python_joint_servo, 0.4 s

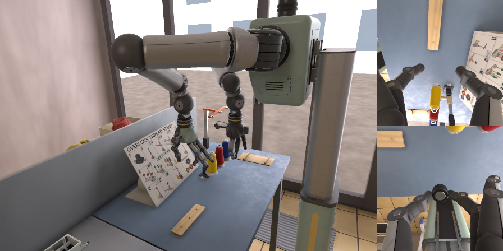R joints 87 -10 -116 125 -71 -17 -50, 221 30 228, 1 -1 -100, 5 -100 1, 21, tips 0 -20 144, 23 84 143, 0 19 146, -23 82 143. L joints 96 43 -122 131 -66 -14 -6, 357 202 246, 0 0 -100, 100 1 0, 54, tips 0 37 145, 23 -102 129, 0 -35 147, -23 -103 129. Torso joints 931. Base. Camera -131 943 701, 51 -80 -33, -85 -52 -5
right.servo_j([1.526, -0.169, -2.023, 2.186, -1.241, -0.289, -0.877])
right.gripper.move(0.021)
right.move_thumb(0.000, -0.020, 0.144)
right.move_index(0.023, 0.084, 0.143)
right.move_middle(0.000, 0.019, 0.146)
right.move_ring(-0.023, 0.082, 0.143)
left.servo_j([1.673, 0.754, -2.128, 2.282, -1.149, -0.250, -0.110])
left.gripper.move(0.054)
left.move_thumb(0.000, 0.037, 0.145)
left.move_index(0.023, -0.102, 0.129)
left.move_middle(0.000, -0.035, 0.147)
left.move_ring(-0.023, -0.103, 0.129)
torso.move(0.931)
base.move(0.000, 0.000, 0.000)

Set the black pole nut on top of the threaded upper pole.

right.servo_j([1.812, -0.167, -1.811, 2.304, -1.227, -0.002, -0.913])
right.gripper.move(0.006)
right.move_thumb(0.000, 0.003, 0.134)
right.move_index(0.023, 0.089, 0.139)
right.move_middle(0.000, -0.016, 0.127)
right.move_ring(-0.023, 0.078, 0.145)
left.move_index(0.023, -0.103, 0.130)
